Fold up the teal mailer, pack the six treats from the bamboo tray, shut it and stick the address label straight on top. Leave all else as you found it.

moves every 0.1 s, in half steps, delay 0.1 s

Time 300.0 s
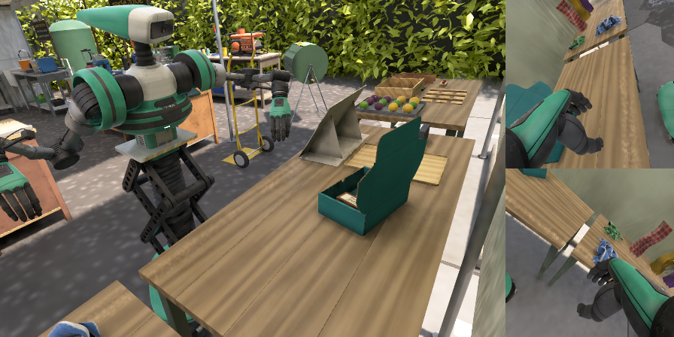C527 R340600412500600500580500440053t515513624i521580625m504581625r488581622l473583610e312595494 L515601510500600500511500599061t515491624i521415625m504415625r487414622l473413609e492567610

R596506461500474500500t500498500i500502500m500502500r500502500l500502500 L561532416500464500500t500495500i500505500m500505500r500505500l500504500
R594504464498474499500i500502500m500502500 L559532419499464497500i500504500r500504500l500504500
R591502469498474499500t500498500i500503500m500503500r500502500l500502500 L560530422499462497500t500496500i500505500m500505500r500505500l500504500
R591504472498472499500t500498500m500502500r500502500 L560530422499462497500t500496500i500504500m500504500r500504500l500504500
R595506477498470499500t500497500i500502500m500502500r500503500l500502500 L560532422499464497500t500496500i500505500m500504500r500506500l500504500
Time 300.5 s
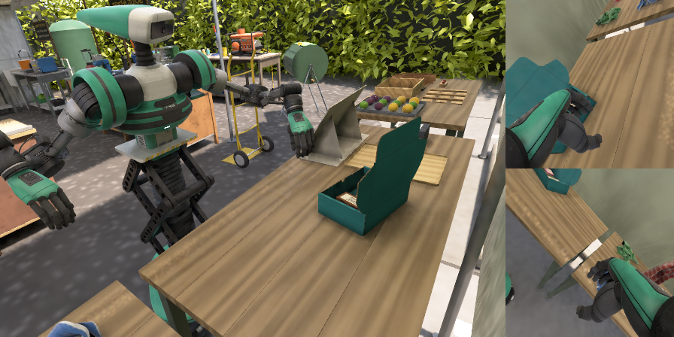C527 R368602401499600501593501463060t515510624i521584625m504584625r488584622l473587610e310592468 L532611486499600501474499596047t515484624i521423625m504422625r487422622l473420609e498583582

R598506484498470499500 L561534420499464497500t500496500i500504500m500504500l500504500
R598506494498468499500t500497500i500502500m500502500r500502500l500502499 L561534420498462496500t500496500i500504500m500504500r500505499l500504500
R596506504499468497500t500498500m500502500 L556536424498464496500t500496500i500504500m500504500l500504500
R595508513499468497500t500498500i500502500m500503500r500502500l500502499 L550540433499468497500t500496500i500504500m500504500r500503500l500504500
R594508518499466497500i500502500m500502500 L532552459499480497500t500498500i500501500m500500501
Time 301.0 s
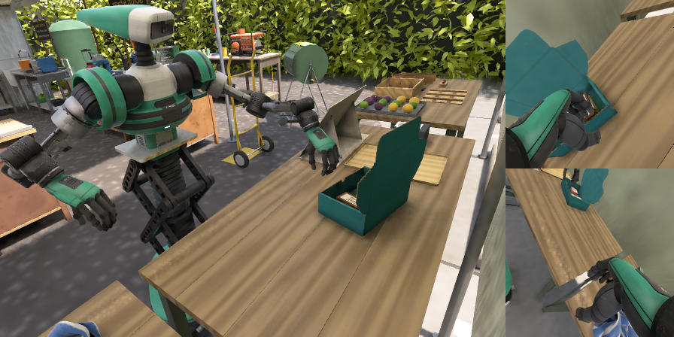C527 R392604398499600500599501490066t515506624i521587625m504587625r488587622l473587610e313587451 L547619467500600500446500584035t515478624i521429625m504427625r487429621l473426609e498586563

R594508522499466497500t500498500i500502500m500502500r500502500l499505498e525456427 L513564485t501488498i500506499m500502500r500502500l500502500
R593506527499466497500i500502500 L503572499t500499500i500502500m500502500
R590506527499468497500t500498500i500502500m500502500r500502500l499506498 L499566502498498499500t500496499i500502499r500504500l500504500
R574506519499474497500r500502500 L500538500t501486496i500508498m500506499
R554506512499480497500 L500512500t499500501i500501501m500504501
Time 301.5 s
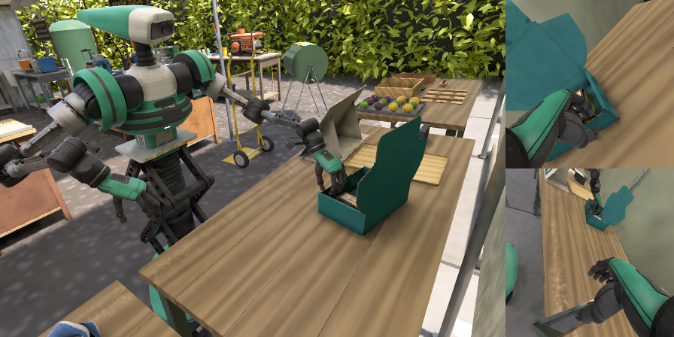C527 R420607404499600500597501524071t515504625i521590625m504590625r487590622l473590609e323570427 L551637461500600500438500579024t516471623i521434624m504431625r487433622l473431609e495590555

R545504511501484498500 L500500500t500492498i500503500m500503499
R539502510501486498500e532486474 L500500500t499508502i500497501m500501500
R527500503499492497500e524516490
R512500503499496497500e509508497
hold
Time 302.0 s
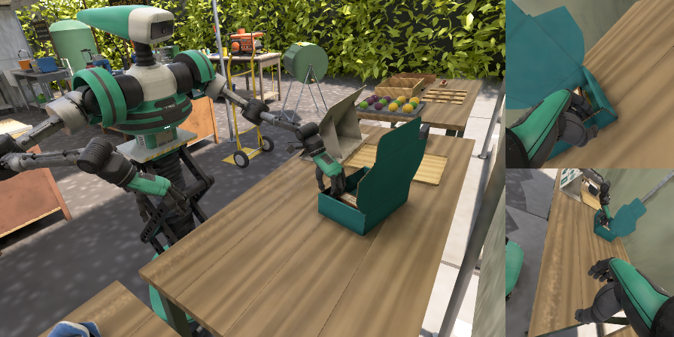C527 R430608407499600500594501535072t515504625i521590625m504591625r487591622l473591608e329565421 L551638461500600500438501579019t515469624i521436625m504435625r487434622l473432609e494590554

Lt500498500i500501500m500502500r500503500l500503500
L500498500t500496499m500501500
Lt501484496i500507498m500503499r500502500
Lt500501500i500500501m500499500
Lt501491498i500504499m500503499
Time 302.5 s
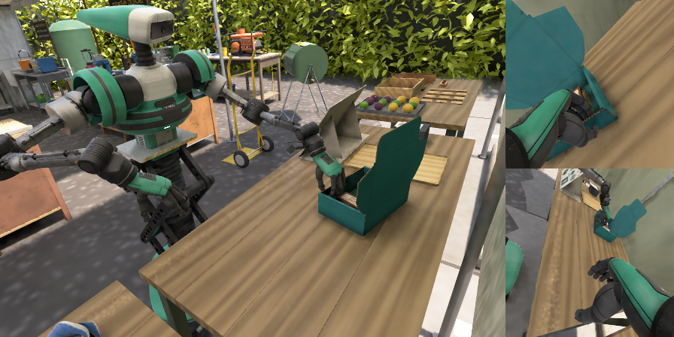C527 R430608407500600499593500536072t515504625i521590625m504591625r487591622l473591608e329565420 L551638461500600500438501579009t515462622i521439624m504437624r487437622l473435609e495590554

R500498500 Lt502483493i500509497m500506498r500501500l499502500
Lt502480492i500511496m500507498r500503500
L501498498t503477488i499512495m500507497r500505500l500504500
Lt503478488i499514494m500506498
L501498498t503477487i499515493r500502500
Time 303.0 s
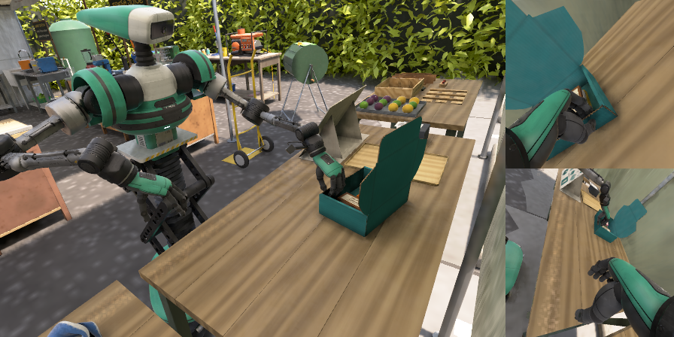C527 R430608407500600499593500536072t515504625i521590625m504591625r487591622l473591608e329565420 L551638461500600500438501579000t516455620i520442623m504442623r487441622l472438609e495590554

Lt503476486i500518492m501508497r501506498l500503500
L501498498t503475486m501509497
L501498498l500503500
Lt503473485i496518493m500509497l500502500
hold
